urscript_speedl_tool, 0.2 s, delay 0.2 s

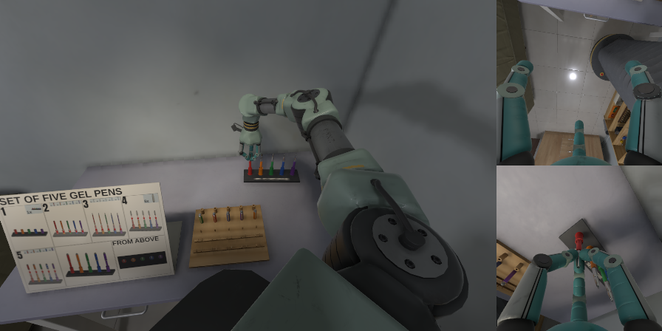R 11 554 666, -1 100 0, 93 1 38, 3, tips 0 -10 146, 8 4 146, -7 4 147. L -426 299 -36, 0 100 0, 71 0 70, 142, tips 0 82 147, 71 -41 147, -71 -41 147. Base. Head -45 42. Camera 668, 0 67 74, 100 0 0

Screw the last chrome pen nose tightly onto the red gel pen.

speedl(in_tool([0.004, -0.001, -0.010, -0.01, -0.01, -1.14]), a=5) # right
rq_move(255) # right
set_thumb([0.000, -0.006, 0.003]) # right
set_index([0.000, 0.000, 0.000]) # right
set_middle([0.000, 0.000, 0.000]) # right
speedl(in_tool([0.002, 0.001, 0.000, 0.00, 0.00, 0.00]), a=5) # left
rq_move(0) # left
set_thumb([0.000, 0.000, 0.000]) # left
set_index([0.000, 0.000, 0.000]) # left
set_middle([0.000, 0.000, 0.000]) # left
set_base([0.000, 0.000, 0.00])
set_head([0.00, 0.00])
